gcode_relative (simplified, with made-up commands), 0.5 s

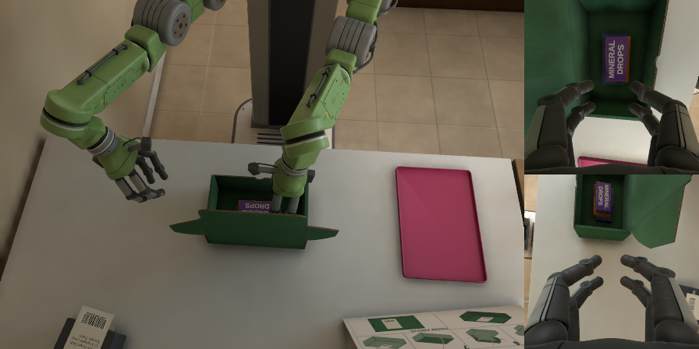R 590 -285 1046, 15 46 -88, 98 5 19, 26, tips 19 -21 147, 18 21 147, -18 21 147, -18 -21 147. L 583 -3 988, 10 -15 -98, -99 0 -10, 51, tips 18 34 146, 18 -33 146, -18 -33 146, -18 35 146. Base. Camera 966 -10 1932, -43 -4 -90, -7 100 -1

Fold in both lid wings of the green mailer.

T1 G91 G1 X59.0 Y-1.1 Z22.9 A3.3 B1.2 C4.9 S26.1
T2 G91 G1 X6.7 Y117.9 Z43.5 A-17.7 B-0.1 C-2.1 S52.4
